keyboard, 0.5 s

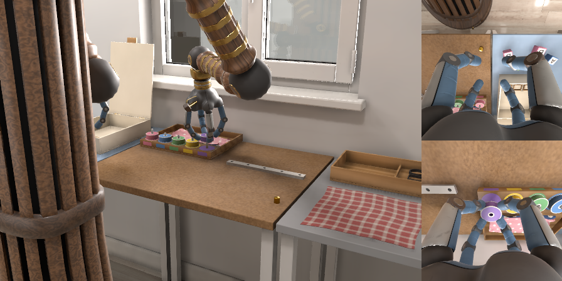R -17 476 1567, 7 99 12, -26 -10 96, 43, tips 0 -33 179, 31 0 178, 0 29 179, -31 0 179. L -433 411 1472, 0 100 0, -96 0 -26, 70, tips 0 45 179, 45 0 178, 0 -45 179, -45 0 179. Base. Camera 560, 0 30 95, 100 0 0

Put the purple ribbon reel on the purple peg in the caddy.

R> f11 x15
